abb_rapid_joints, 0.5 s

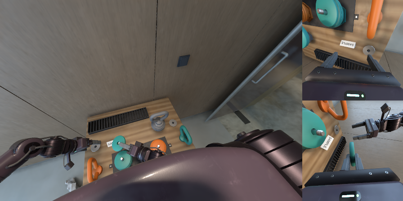R joints -7 36 -70 113 22 -5 88, 310 86 213, 63 73 -26, 1 33 94, 14. L joints 10 72 -37 110 -54 -10 109, 379 276 164, 15 -33 -93, 0 94 -34, 94. Torso joints 925. Base. Camera 124 -21 822, 57 -19 -80, -31 -95 0
T_ROB_R: MoveAbsJ [-7.0,35.5,-69.7,112.7,22.0,-4.9,87.7], vmax, fine, tool0;
T_ROB_R: g_MoveTo 13.9;
T_ROB_L: MoveAbsJ [9.6,72.4,-37.5,110.3,-54.3,-10.3,109.3], vmax, fine, tool0;
T_ROB_L: g_MoveTo 93.9;
Set_torso [925.2];
Set_base [0.0,0.0,0.0];

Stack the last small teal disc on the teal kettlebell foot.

T_ROB_R: MoveAbsJ [-13.8,26.8,-70.9,89.8,26.4,27.0,96.6], vmax, fine, tool0;
T_ROB_R: g_MoveTo 0.0;
T_ROB_L: MoveAbsJ [26.5,54.3,-47.1,87.6,-70.8,-28.1,95.1], vmax, fine, tool0;
Set_base [0.1,-0.1,0.0];
